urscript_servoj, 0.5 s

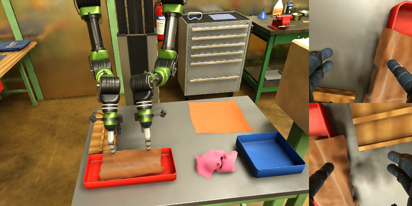R joints -19 24 84 -12 -73 -163, 640 -47 918, -5 -1 -100, -100 -3 5, 88, tips 0 -53 146, 12 52 147, -12 52 147. L joints -17 21 90 -16 -77 -156, 623 87 918, -5 0 -100, 99 15 -5, 90, tips 0 54 146, 12 -53 147, -12 -53 147. Torso joints 658. Base. Camera 1353 162 1560, -84 -4 -54, -3 100 -4
servoj([-0.3365, 0.4258, 1.4682, -0.2017, -1.2706, -2.8385]) # right
rq_move(77) # right
set_thumb([0.000, -0.053, 0.146]) # right
set_index([0.012, 0.052, 0.147]) # right
set_middle([-0.012, 0.052, 0.147]) # right
servoj([-0.2915, 0.3639, 1.5621, -0.2753, -1.3352, -2.7170]) # left
rq_move(74) # left
set_thumb([0.000, 0.054, 0.146]) # left
set_index([0.012, -0.053, 0.147]) # left
set_middle([-0.012, -0.053, 0.147]) # left
set_torso([0.658])
set_base([0.000, 0.000, 0.0000])

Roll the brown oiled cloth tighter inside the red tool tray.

servoj([-0.3311, 0.4522, 1.4273, -0.1841, -1.2902, -2.8438]) # right
rq_move(54) # right
set_thumb([0.000, -0.059, 0.146]) # right
set_index([0.012, 0.058, 0.147]) # right
set_middle([-0.012, 0.058, 0.147]) # right
servoj([-0.2840, 0.3839, 1.5329, -0.2567, -1.3525, -2.7235]) # left
rq_move(53) # left
set_thumb([0.000, 0.058, 0.146]) # left
set_index([0.012, -0.058, 0.147]) # left
set_middle([-0.012, -0.058, 0.147]) # left
